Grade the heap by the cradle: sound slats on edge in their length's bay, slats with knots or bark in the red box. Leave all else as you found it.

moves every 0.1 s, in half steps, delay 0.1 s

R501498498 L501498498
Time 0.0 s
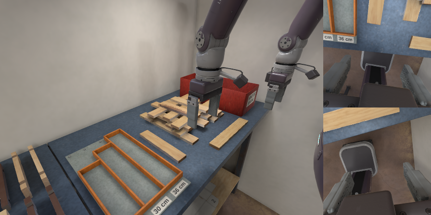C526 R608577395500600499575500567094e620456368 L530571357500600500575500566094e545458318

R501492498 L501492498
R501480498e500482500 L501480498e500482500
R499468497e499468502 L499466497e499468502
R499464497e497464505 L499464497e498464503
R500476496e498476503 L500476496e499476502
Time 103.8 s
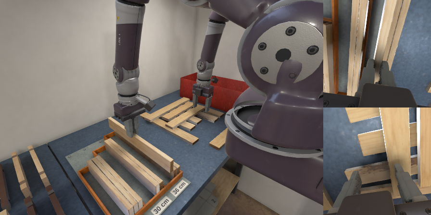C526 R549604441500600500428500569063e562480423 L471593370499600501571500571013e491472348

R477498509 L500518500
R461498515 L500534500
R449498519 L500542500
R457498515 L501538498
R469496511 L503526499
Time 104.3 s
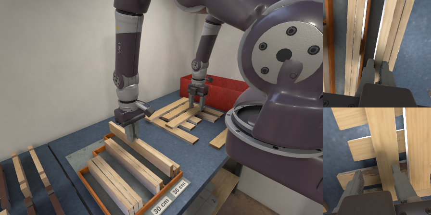C526 R542604444500600500428500569053e559483422 L471600371500600501571499571013e489478350

R485496505 L506514502
L509508504
L507504504
L503502502
R501500498
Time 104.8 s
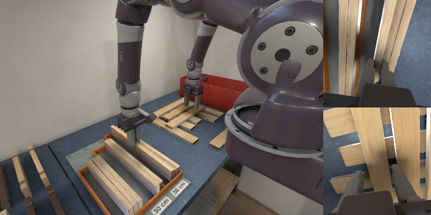C526 R537604446500600500428500569053e558484421 L472604372500600501571499571013e489482352

hold
hold
hold
R501500498
R500506500
R500516500
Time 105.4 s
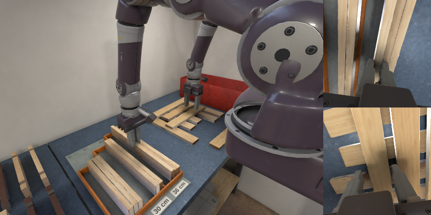C526 R537604446500600500428500569053e557484421 L472605372500600501570499571013e489482352

R500524500
R500532500
R501536498
R501530498
R501520498
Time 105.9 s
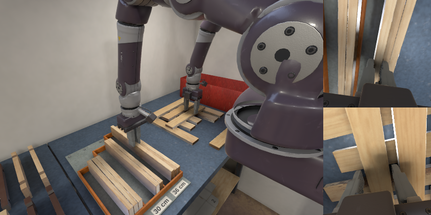C526 R537611446500600500428500569053e556491423 L472605372500600501570499571013e489482352

R501510498
hold
hold
hold
R501498498500500500460 L501500498500500500515
R501498498500500500460
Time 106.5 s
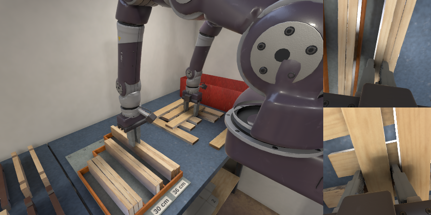C526 R537614446500600500428500569053e556493423 L472605372500600501570499571013e489482352

R501498498500500500460
R501498498500500500490
R501490498500500500490 L501496498
R501474498500500500490
R501452496500502500500 L502488497
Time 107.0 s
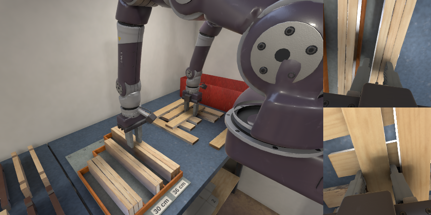C526 R537614446500600500428500569046e556493423 L472605372500600501570499571028e489482352

R502432489498504499500 L502478497
R503432471493516496500 L504466498501500498500
R502448446488530490500 L508456498502500497500
R501466426482542488500 L518450498506500494500
R501478415477548487500 L534452496513500487500
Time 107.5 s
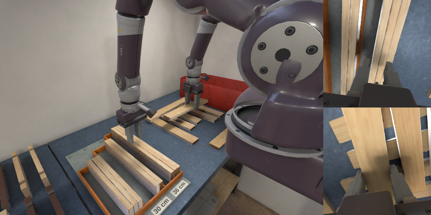C526 R537600441503600496436505577046e557481419 L472598372501600502570498571028e490477350

R500482409474552488500 L549454494518500480500
R498482408473552490500 L561456495524500475500
R497482407474552492500 L570456496528502473500
R495480409473554494500 L573454495528502473500
R494480410472552499500 L573454495528500473500
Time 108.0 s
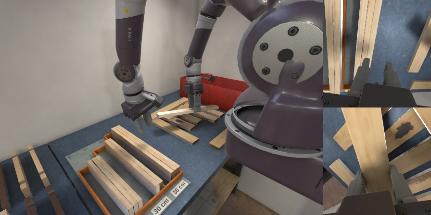C526 R537595419507596474477527594046e554477413 L485587371517597518568475569028e493466342

R494480410473552501500 L571454494529500471500
R492480411472552503500 L572454497529500471500
R492480411472552506500e503494495 L570452496529500471500
R490480412473552509500e504494498 L570458496526500474500
R489480414473554511500 L565468499523500477500
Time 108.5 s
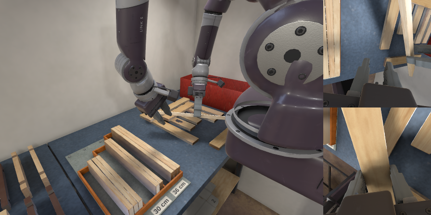C526 R534591396489588453520548585046e555473410 L503575370539583540558444559028e495461333

R488478416474552514500 L558488507517502482500
R489478419476552515500 L547508516510502488500
R491482430480546513500 L538524522
R495486449485534512500 L531532525502500497500
R498492470492520509500 L527532525
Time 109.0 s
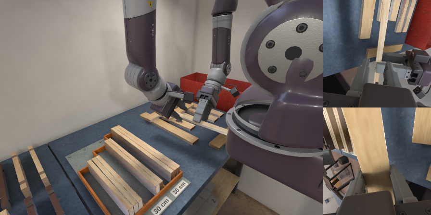C526 R531586375458574448547567557046e556473406 L516574373549571550550430551028e496464335

R499496487 L522526521
L517520514
L512512508
L508506503
hold
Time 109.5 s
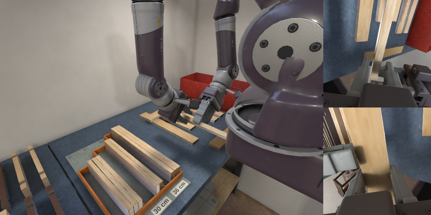C526 R531585371450571450549571551046e555475404 L521580377550571550550429550028e498471341

L501500498
hold
hold
L501498498500500500472
hold
hold
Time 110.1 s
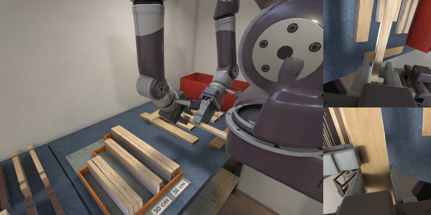C526 R531585371450571450549571551046e555475404 L521581378550571550550429550018e498471341

hold
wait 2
R501498498500502500510
R501498498500502500508
hold
hold
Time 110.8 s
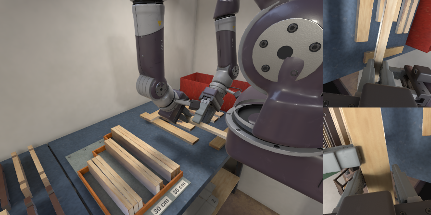C526 R531585371450571450550571550054e555475404 L521581378550571550550429550013e498471341

R506494502
R512486508
R517478521503496499500 L498496496
R524472537504490498500 L491494492499500502500
R521478552506480494500 L469494482493500507500
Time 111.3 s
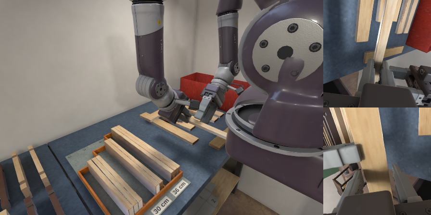C526 R533582374451571450549570552054e558472405 L521581377550571550550429550013e497471341

R514494566512468489500 L440496468485500516500
R505510580518458488500 L408504454476500525500
R498520587520452487500 L386514444469500532500
R496524590525448488500 L372520440464498536500
R495524592527448489500 L368520442460498539500
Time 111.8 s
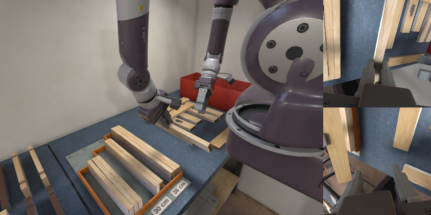C526 R535582393475581447534559574054e561468412 L500582367535587535562450561013e493465335

R496522593527450491500 L371520442460500539500
R496522590528450494500 L374520444463500538500
R495522592528450497500 L385522449470500535500
R492522593527450499500 L409528460476498530500
R491522594528448501500 L439530472481498521500
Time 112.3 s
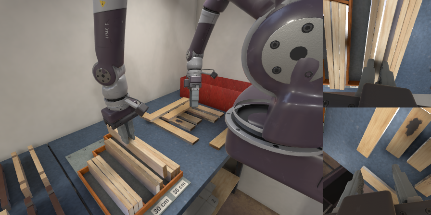C526 R534588417500592461498539592054e557473415 L468588354506600507571490570013e486465334

R491522594527448503500 L470528487
R491522597526448508500 L492518495
R490520596525448509500
R488520595526448512500
R486520594525450514500
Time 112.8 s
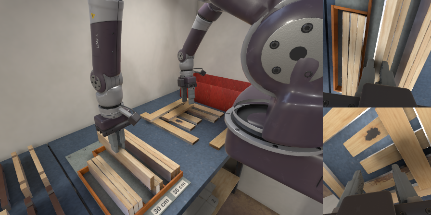C526 R531594442508598484454518587054e555481419 L462593351500600501570500571013e483470336

R486524587523454513500
R488532569517462511500
R493534548512474508500
R495530526508486505500
R497520508505494503500 L501498498
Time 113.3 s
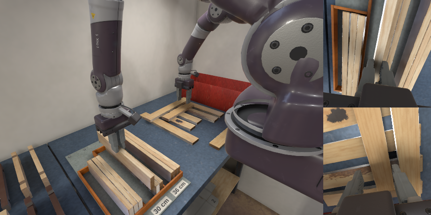C526 R528602460501600499428501569054e556491424 L462593351500600501570500571013e483470336

R500508500
hold
hold
hold
R501502498 L500508500
R501506498 L500518500
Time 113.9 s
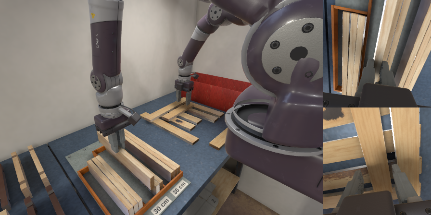C526 R528604460500600500427500568054e556493425 L462593351500600501570499571013e483470336

R500516500 L500534500
R500526500 L500542500
R500534500 L503538499
R501538498 L504526501
R501532498 L508514503
